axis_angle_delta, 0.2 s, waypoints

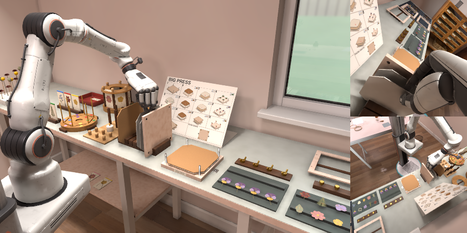R 568 -197 192, -1 0 -100, -35 -94 1, 0, tips 22 53 177, 23 78 178, 9 62 106, -14 57 94, -30 55 84. Base. Camera -535 -654 664, 88 26 -39, 28 -96 -2

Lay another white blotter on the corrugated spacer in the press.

position: -0.1 0.0 -0.2; rotation: 0.98 0.13 -0.14 0.5; thumb: -0.1 0.5 0.0; index: 0.0 -0.3 0.1; middle: 0.0 0.0 0.0; ring: 0.0 0.1 -0.1; little: 0.0 0.0 0.0
base: 0.0 0.0 0.0
